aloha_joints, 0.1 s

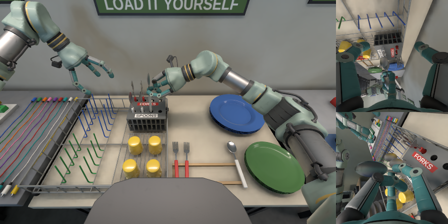R joints 73 24 -65 84 -86 63 -60, 561 75 986, 0 89 -45, -1 -45 -89, 13, tips 0 25 108, 10 4 145, -8 3 144. L joints 87 44 -61 70 -123 122 13, 595 279 1009, 8 -42 -90, 90 42 -11, 109, tips 0 63 146, 54 -31 147, -54 -31 147. Torso joints 294. Base. Head 0 46. Camera 108 1 1330, 69 0 -72, 0 -100 0
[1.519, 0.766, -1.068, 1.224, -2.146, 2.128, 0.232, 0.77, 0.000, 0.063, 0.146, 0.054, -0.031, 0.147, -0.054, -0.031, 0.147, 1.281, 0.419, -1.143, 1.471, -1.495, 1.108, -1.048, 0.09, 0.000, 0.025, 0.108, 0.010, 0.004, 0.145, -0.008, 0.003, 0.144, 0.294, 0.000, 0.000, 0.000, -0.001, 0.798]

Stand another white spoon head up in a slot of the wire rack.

[1.518, 0.766, -1.068, 1.225, -2.147, 2.128, 0.232, 0.77, 0.000, 0.063, 0.146, 0.053, -0.031, 0.147, -0.054, -0.032, 0.147, 1.272, 0.418, -1.145, 1.467, -1.495, 1.104, -1.057, 0.00, 0.000, 0.025, 0.108, 0.004, 0.002, 0.142, -0.003, 0.002, 0.142, 0.294, 0.000, 0.000, 0.000, 0.000, 0.798]
